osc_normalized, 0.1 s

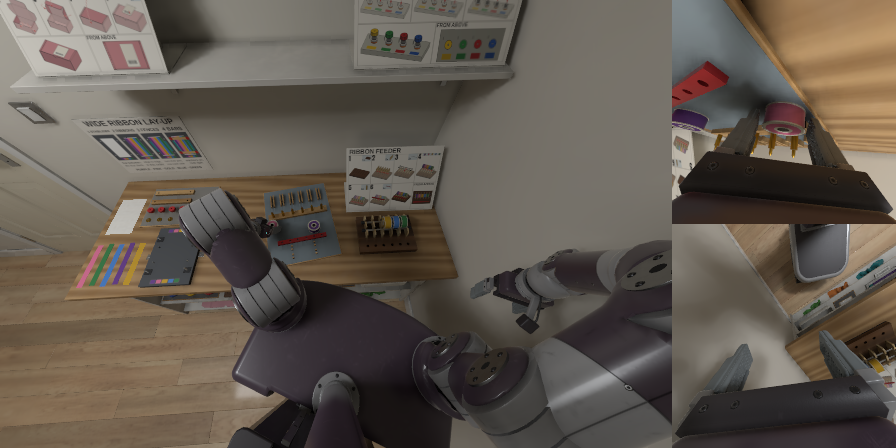R 276 -318 308, 0 0 -100, 0 100 0, 94. L 381 485 31, 64 -7 -77, 10 100 -1, 66. Base. Head 21 59. Camera 5 26 913, 48 18 -86, 36 -93 0

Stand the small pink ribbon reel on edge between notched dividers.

[0.000, 0.000, 0.000, 0.000, 0.000, 0.000, -1.00, 0.000, 0.000, 0.000, 0.000, 0.000, 0.000, -0.41, 0.000, 0.000, 0.000, 0.000, 0.000]
